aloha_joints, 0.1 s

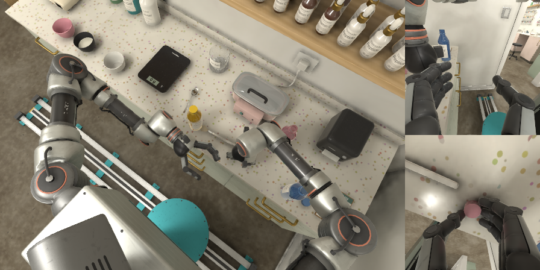R joints 86 19 -103 90 -93 75 -54, 497 -37 19, 0 0 -100, 59 -80 0, 27, tips 0 -22 145, 23 20 146, 0 22 147, -23 19 146. L joints 80 57 -127 133 31 18 109, 368 37 125, -7 -98 -17, -100 7 1, 78, tips 0 49 145, 23 -47 146, 0 -47 146, -23 -47 147. Torso joints 731. Base. Camera 267 -52 938, 22 21 -95, 64 -77 -2
[1.390, 0.992, -2.210, 2.325, 0.540, 0.313, 1.901, 0.62, 0.000, 0.049, 0.145, 0.023, -0.047, 0.146, 0.000, -0.047, 0.146, -0.023, -0.047, 0.147, 1.505, 0.325, -1.806, 1.567, -1.631, 1.314, -0.950, 0.21, 0.000, -0.022, 0.145, 0.023, 0.020, 0.146, 0.000, 0.022, 0.147, -0.023, 0.019, 0.146, 0.731, 0.000, 0.000, 0.000]

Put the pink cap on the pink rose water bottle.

[1.390, 0.992, -2.210, 2.325, 0.540, 0.314, 1.901, 0.62, 0.000, 0.048, 0.145, 0.023, -0.048, 0.147, 0.000, -0.048, 0.147, -0.023, -0.047, 0.147, 1.506, 0.326, -1.805, 1.568, -1.630, 1.316, -0.949, 0.07, 0.000, -0.007, 0.139, 0.023, 0.014, 0.144, 0.000, 0.013, 0.144, -0.023, 0.012, 0.143, 0.731, 0.000, 0.000, 0.000]
